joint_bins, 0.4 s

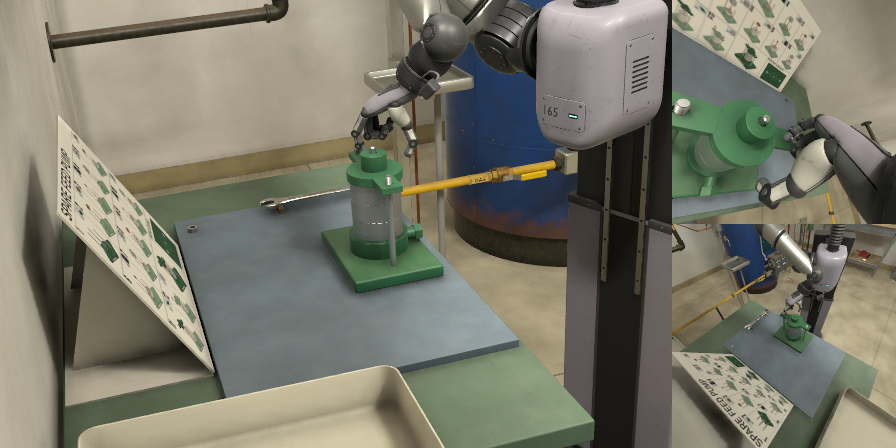R joints 147 36 47 135 95 87 -42, 381 -137 177, 0 0 -100, 54 -84 0, 40, tips 13 1 100, 14 71 101, 5 37 62, -8 34 55. Torso joints 779. Base. Camera 1229 890 658, -54 -74 -41, -79 61 -8

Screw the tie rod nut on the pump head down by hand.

135 138 123 137 125 130 127 145 128 128 128 127 132 127 128 128 128 128 128 128 128 128 128 128
